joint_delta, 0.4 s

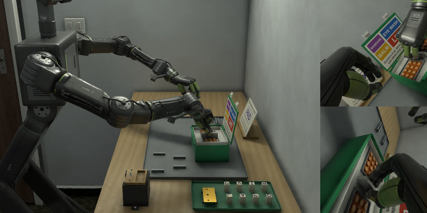R joints 63 11 -66 52 80 -44 -76, 660 2 87, 52 1 -85, -2 100 0, 5, tips 15 37 123, 23 56 125, 7 58 124, -10 43 56, -22 42 51. L joints 74 55 -93 98 27 -16 55, 600 169 176, 42 -26 -87, -73 47 -50, 6, tips 15 -36 125, 24 -57 125, 6 -57 125, -10 -40 66, -22 -39 59. Torso joints 447. Base. Camera 517 -1500 778, -4 93 -35, 100 3 -2

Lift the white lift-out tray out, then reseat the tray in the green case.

R513509486516506498519495t501507498i499497499m500498499r500499500l501500500 L499500501500499500500499t500500500i499500500m500500500r500500500l500500500 B500500500
